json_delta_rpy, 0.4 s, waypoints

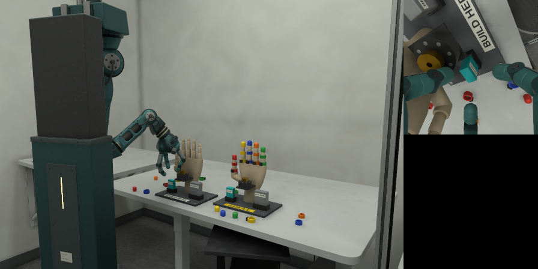R 286 -152 123, 23 2 -97, -19 98 -2, 56, tips 0 -32 151, 33 19 152, -33 19 153. Base. Camera -947 -744 459, 93 34 -14, 34 -94 0

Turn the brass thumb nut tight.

{"arm": {"position": {"x": 20.0, "y": -23.6, "z": -0.3}, "rotation": {"roll": 0.0, "pitch": -0.1, "yaw": 0.2}, "grip": 0.43, "thumb": {"thumb_x": 0.0, "thumb_y": -11.9, "thumb_z": 2.8}, "index": {"index_x": -0.4, "index_y": 0.0, "index_z": -0.1}, "middle": {"middle_x": 0.6, "middle_y": -0.1, "middle_z": -0.1}}}
